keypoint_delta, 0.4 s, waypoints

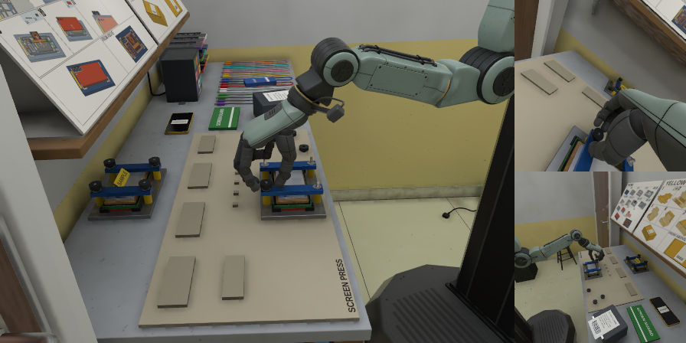R 5 429 704, -1 100 0, -100 -1 -2, 30, tips 19 32 149, 30 80 150, 8 80 150, -14 49 79. Base. Camera 504, -2 50 87, 100 3 0

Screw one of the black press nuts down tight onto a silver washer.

R500500502489500519510499476t500500500i500501500m500501500r500500499 B500500500
